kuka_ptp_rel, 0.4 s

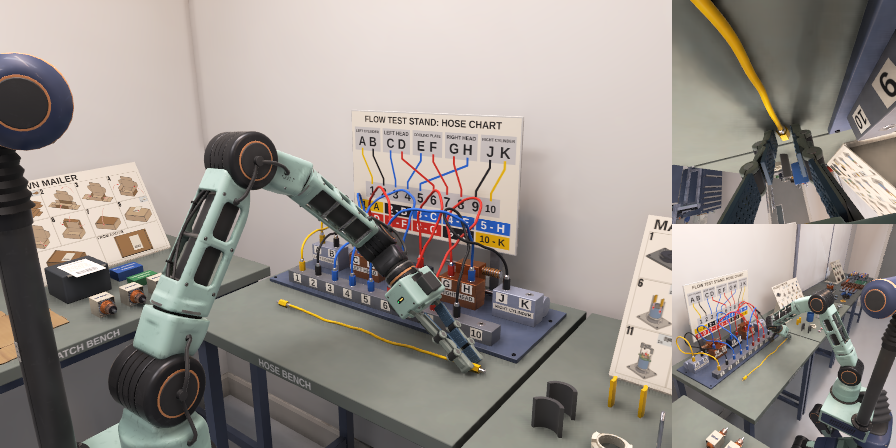R joints -3 28 -10 104 -55 58 -61, 508 -253 24, 0 -75 -66, 100 0 0, 23. Torso joints 138. Base. Camera -340 -709 572, 71 64 -29, 66 -75 -4

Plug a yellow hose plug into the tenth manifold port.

PTP_REL {A1 -0.03, A2 0.03, A3 0.00, A4 0.00, A5 -0.04, A6 0.02, A7 0.08}
GRIP(0.0)
